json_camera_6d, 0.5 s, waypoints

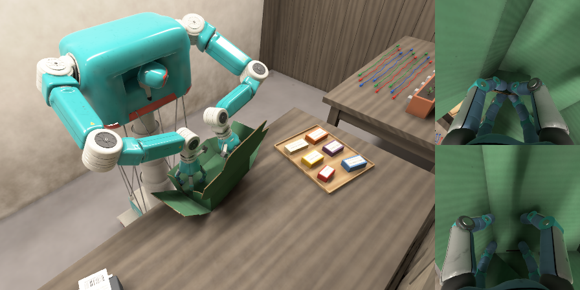R -101 141 1150, 2 74 67, 11 67 -74, 58, tips 0 -35 123, 36 0 123, 0 36 123, -35 0 123. L 78 52 1177, 39 71 58, -74 62 -26, 1, tips 0 8 117, 10 0 119, 0 -7 118, -7 0 119. Base. Camera 1676, -2 -74 -67
{"right": {"position": [-0.101, 0.141, 1.150], "rotation": [0.994, -0.088, 0.071, 0.112, 0.666, -0.738], "gripper": 0.058, "thumb": [0.000, -0.035, 0.123], "index": [0.036, 0.000, 0.123], "middle": [0.000, 0.036, 0.123], "ring": [-0.035, 0.000, 0.123]}, "left": {"position": [0.078, 0.052, 1.177], "rotation": [0.541, 0.331, -0.773, -0.744, 0.616, -0.257], "gripper": 0.001, "thumb": [0.000, 0.008, 0.117], "index": [0.010, 0.000, 0.119], "middle": [0.000, -0.007, 0.118], "ring": [-0.007, 0.000, 0.119]}, "base": [0.000, 0.000, 0.000]}

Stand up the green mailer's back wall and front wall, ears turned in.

{"right": {"position": [-0.107, 0.118, 1.177], "rotation": [0.997, 0.038, -0.068, -0.076, 0.670, -0.739], "gripper": 0.060, "thumb": [0.000, -0.036, 0.123], "index": [0.037, 0.000, 0.123], "middle": [0.000, 0.037, 0.123], "ring": [-0.039, 0.000, 0.123]}, "left": {"position": [0.080, 0.056, 1.184], "rotation": [0.549, 0.341, -0.763, -0.745, 0.613, -0.262], "gripper": 0.000, "thumb": [0.000, -0.013, 0.100], "index": [-0.025, 0.000, 0.084], "middle": [0.000, 0.025, 0.086], "ring": [0.025, 0.000, 0.085]}, "base": [0.000, 0.000, 0.000]}
